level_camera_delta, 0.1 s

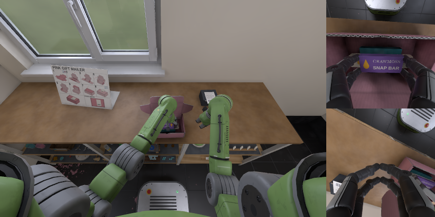R 237 656 359, 0 98 20, -90 9 -43, 0, tips 19 -8 146, 18 5 146, -18 5 146, -18 -8 146. L 22 737 392, 0 100 7, -100 0 -3, 93, tips 19 56 147, 18 -53 146, -18 -53 147, -18 56 147. Base. Head 0 54. Camera 1599, 0 81 58, 100 0 0

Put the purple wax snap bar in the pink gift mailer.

R500500500500500500501t500503500i500497499m500497499r500504499 L501511500501500500485t500472499i500544493m500544493r500453493 B500500500
